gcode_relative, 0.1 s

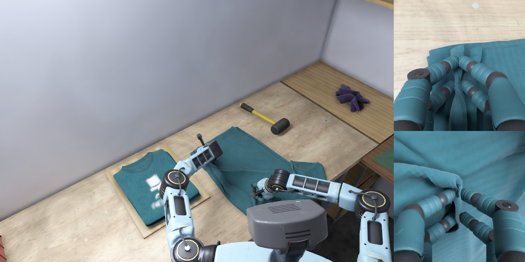R 522 39 910, 29 29 -91, 70 59 41, 0, tips 18 -9 129, 19 7 128, -19 7 129, -19 -8 129. L 715 333 910, 54 36 -76, 65 -76 10, 0, tips 19 5 133, 19 -7 133, -19 -9 132, -19 9 133. Base. Camera -247 106 2049, 69 17 -71, 20 -98 -5

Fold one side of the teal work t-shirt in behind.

T2 M100 (thumb) 0.0 -7.9 -6.7
T2 M100 (index) 0.0 11.0 -12.3
T2 M100 (middle) 0.0 11.3 -11.7
T2 M100 (ring) 0.0 -10.8 -11.5
